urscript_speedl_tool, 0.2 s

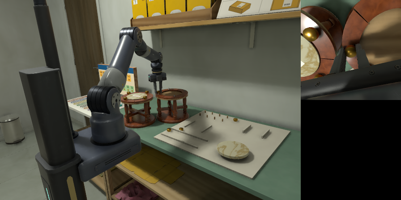R 26 384 1377, 0 100 0, 95 0 32, 24. Base. Camera 583, -2 31 95, 100 7 0

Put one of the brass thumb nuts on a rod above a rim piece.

speedl(in_tool([0.000, 0.000, 0.000, 0.00, 0.00, 2.07]), a=5)
rq_move(255)
set_base([0.000, 0.000, 0.00])
